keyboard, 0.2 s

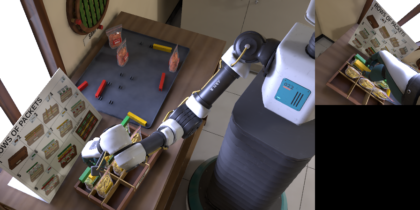R -193 1045 488, 12 99 -7, -91 14 39, 8, tips 17 37 125, 23 61 124, 4 59 122, -10 40 66, -22 39 60. Base. Camera 2044, 0 82 58, 100 0 0

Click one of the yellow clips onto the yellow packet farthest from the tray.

> x7 B 0 0 1.5
